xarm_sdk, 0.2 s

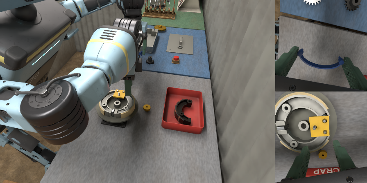R 471 -5 105, 1 -1 -100, -17 99 -1, 46. L 435 215 131, 0 0 -100, 100 -1 0, 86. Base. Camera 607 -519 548, -15 74 -66, 98 21 1
right.set_servo_cartesian([471.0, -5.1, 105.1, -179.5, 0.2, -170.5])
right.set_gripper_position(356)
left.set_servo_cartesian([435.5, 214.9, 131.2, -179.9, -0.1, 89.7])
left.set_gripper_position(666)
base.move(0.0, 0.0, 0.0)

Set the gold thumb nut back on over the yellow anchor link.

right.set_servo_cartesian([521.9, -4.6, 101.1, -179.5, 0.2, -155.5])
left.set_servo_cartesian([435.7, 214.7, 131.2, -179.9, -0.1, 89.7])
left.set_gripper_position(621)
base.move(0.1, 0.0, 0.0)
